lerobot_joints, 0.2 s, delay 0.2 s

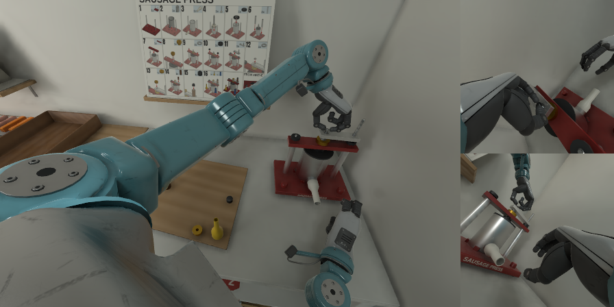R joints 23 6 -61 91 -73 -50 96, 518 53 84, 81 24 -54, 56 -1 83, 40, tips 15 19 124, 21 74 125, 4 74 125. L joints 79 19 -32 45 68 -87 -49, 644 203 222, 1 -1 -100, -47 88 -1, 4, tips 18 -33 107, 18 -58 108, 6 -45 65. Torso joints 351. Base. Head 47 42. Camera 110 61 553, 50 54 -67, 74 -68 0
{"right_j1.pos": 23.2, "right_j2.pos": 5.6, "right_j3.pos": -60.6, "right_j4.pos": 90.5, "right_j5.pos": -73.0, "right_j6.pos": -49.9, "right_j7.pos": 95.7, "right_grip.pos": 42, "right_thumb_x.pos": 15.4, "right_thumb_y.pos": 19.3, "right_thumb_z.pos": 124.0, "right_index_x.pos": 21.2, "right_index_y.pos": 74.5, "right_index_z.pos": 125.0, "right_middle_x.pos": 4.0, "right_middle_y.pos": 73.9, "right_middle_z.pos": 124.9, "left_j1.pos": 79.5, "left_j2.pos": 18.7, "left_j3.pos": -31.6, "left_j4.pos": 45.4, "left_j5.pos": 68.1, "left_j6.pos": -87.4, "left_j7.pos": -49.0, "left_grip.pos": 4, "left_thumb_x.pos": 18.0, "left_thumb_y.pos": -32.8, "left_thumb_z.pos": 107.0, "left_index_x.pos": 18.3, "left_index_y.pos": -58.2, "left_index_z.pos": 107.8, "left_middle_x.pos": 6.5, "left_middle_y.pos": -44.7, "left_middle_z.pos": 64.6, "t1.pos": 350.6, "forward.pos": 0.0, "left.pos": 0.0, "turn_left.pos": 0.0, "pan.pos": 47.4, "tilt.pos": 42.4}

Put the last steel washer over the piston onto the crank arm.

{"right_j1.pos": 23.2, "right_j2.pos": 5.6, "right_j3.pos": -60.6, "right_j4.pos": 90.5, "right_j5.pos": -73.0, "right_j6.pos": -49.9, "right_j7.pos": 95.7, "right_grip.pos": 42, "right_thumb_x.pos": 15.5, "right_thumb_y.pos": 19.0, "right_thumb_z.pos": 124.0, "right_index_x.pos": 21.1, "right_index_y.pos": 74.5, "right_index_z.pos": 125.0, "right_middle_x.pos": 4.0, "right_middle_y.pos": 74.1, "right_middle_z.pos": 125.0, "left_j1.pos": 78.5, "left_j2.pos": 18.8, "left_j3.pos": -31.6, "left_j4.pos": 45.8, "left_j5.pos": 68.0, "left_j6.pos": -86.8, "left_j7.pos": -49.2, "left_grip.pos": 0, "left_thumb_x.pos": 18.3, "left_thumb_y.pos": -36.3, "left_thumb_z.pos": 105.5, "left_index_x.pos": 18.3, "left_index_y.pos": -56.2, "left_index_z.pos": 106.8, "left_middle_x.pos": 6.5, "left_middle_y.pos": -44.7, "left_middle_z.pos": 64.5, "t1.pos": 350.6, "forward.pos": 0.0, "left.pos": 0.0, "turn_left.pos": 0.0, "pan.pos": 47.3, "tilt.pos": 42.4}
